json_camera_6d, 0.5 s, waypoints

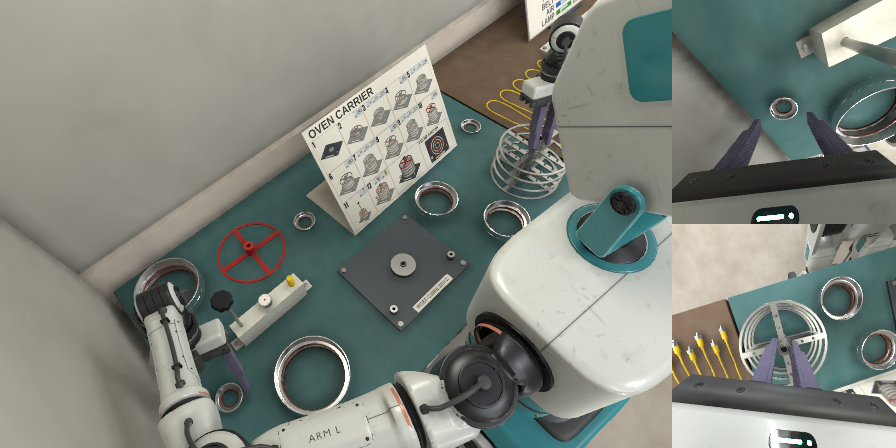R 503 -206 1009, 14 69 71, -95 29 -9, 24. L -228 337 814, 23 79 56, 91 -38 16, 84. Base. Camera 895, -8 -55 -83
{"right": {"position": [0.503, -0.206, 1.009], "rotation": [0.267, 0.661, -0.702, -0.954, 0.286, -0.093], "gripper": 0.024}, "left": {"position": [-0.228, 0.337, 0.814], "rotation": [-0.345, -0.471, 0.812, 0.909, -0.384, 0.164], "gripper": 0.084}, "base": [0.000, 0.000, 0.000]}

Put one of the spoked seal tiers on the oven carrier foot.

{"right": {"position": [0.485, -0.209, 0.982], "rotation": [0.267, 0.661, -0.701, -0.954, 0.286, -0.093], "gripper": 0.000}, "left": {"position": [-0.228, 0.337, 0.814], "rotation": [-0.345, -0.471, 0.812, 0.909, -0.384, 0.164], "gripper": 0.084}, "base": [0.000, 0.000, 0.000]}
